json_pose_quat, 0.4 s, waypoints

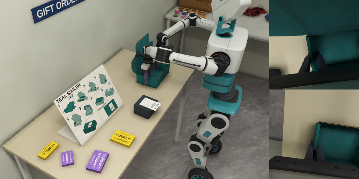R 503 -101 23, 4 1 -100, 6 100 1, 9. L 507 126 35, 0 -1 -100, -7 -100 1, 26. Base. Camera -17 1540 1135, 32 -72 -62, -91 -41 0
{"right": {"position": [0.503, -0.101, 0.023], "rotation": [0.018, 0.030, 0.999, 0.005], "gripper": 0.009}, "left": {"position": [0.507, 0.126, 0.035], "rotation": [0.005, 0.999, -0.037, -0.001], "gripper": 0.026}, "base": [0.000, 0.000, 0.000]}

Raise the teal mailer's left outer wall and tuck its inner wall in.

{"right": {"position": [0.503, -0.106, 0.022], "rotation": [0.014, 0.030, 0.999, 0.000], "gripper": 0.006}, "left": {"position": [0.507, 0.129, 0.018], "rotation": [-0.003, 0.999, -0.037, -0.002], "gripper": 0.023}}
